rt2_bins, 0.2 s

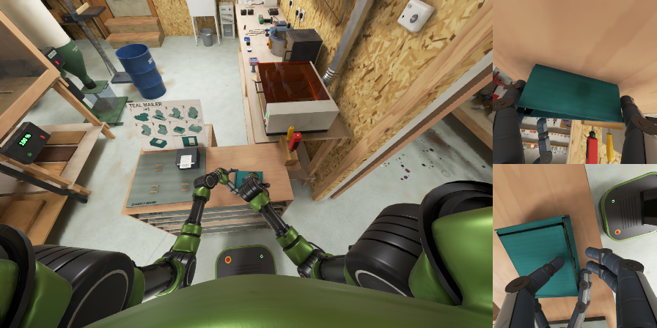R 439 -62 953, 10 -1 -100, -97 22 -10, 31, tips 0 -24 145, 12 24 146, -12 24 146. L 513 4 910, 1 -71 -70, 99 8 -7, 126, tips 0 77 144, 12 -77 145, -12 -76 146. Base. Camera 101 -6 1761, 52 -5 -85, -9 -100 0

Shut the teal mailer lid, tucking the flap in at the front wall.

0 126 128 122 128 128 128 190 128 128 128 128 128 128 128 128 128 128 128 128 128 128 128 0 128 128 128 128 128 128 128 128 128 128 128 128
